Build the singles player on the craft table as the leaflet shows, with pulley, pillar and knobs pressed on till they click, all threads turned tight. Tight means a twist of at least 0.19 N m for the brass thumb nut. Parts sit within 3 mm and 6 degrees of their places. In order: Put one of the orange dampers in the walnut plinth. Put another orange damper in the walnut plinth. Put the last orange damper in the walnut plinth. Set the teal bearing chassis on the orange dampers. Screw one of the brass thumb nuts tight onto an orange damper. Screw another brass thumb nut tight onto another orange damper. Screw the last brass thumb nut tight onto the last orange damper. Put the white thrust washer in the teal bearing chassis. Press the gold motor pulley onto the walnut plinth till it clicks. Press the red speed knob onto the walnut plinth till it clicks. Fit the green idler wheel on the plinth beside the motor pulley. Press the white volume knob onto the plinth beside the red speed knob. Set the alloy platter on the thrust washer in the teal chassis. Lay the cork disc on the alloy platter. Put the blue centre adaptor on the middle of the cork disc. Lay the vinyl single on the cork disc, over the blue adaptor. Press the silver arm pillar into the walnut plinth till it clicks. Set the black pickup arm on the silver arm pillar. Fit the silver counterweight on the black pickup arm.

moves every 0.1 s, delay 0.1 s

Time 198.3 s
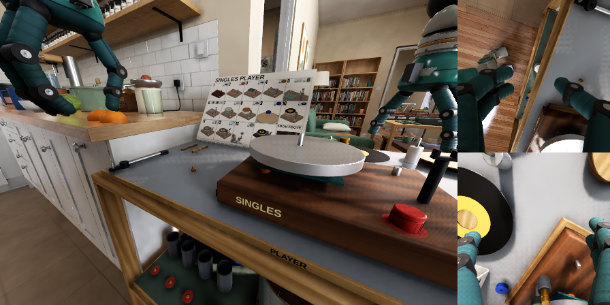C519 R598517330500600500500500400126t500425645i512574647m488574646e626456262 L449499307500600500527500596050t500534645i512467647m488468647e381450276 E500519

R550511512
R551512512
R551512512
R551512512
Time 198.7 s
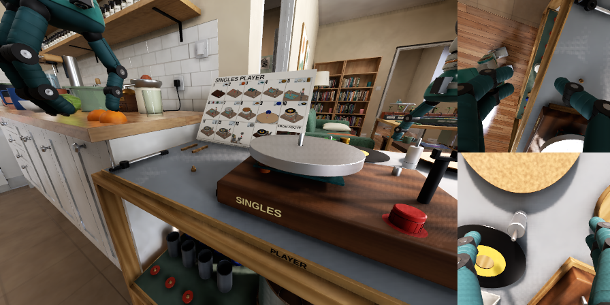C519 R621522334500600499500499400126t500425645i512574647m488574646e628459261 L449499307500600500527500596050t500534645i512467647m488468647e381450276 E500519

R550512512501500500500
R546511511
R540509510501500499500
R531506508
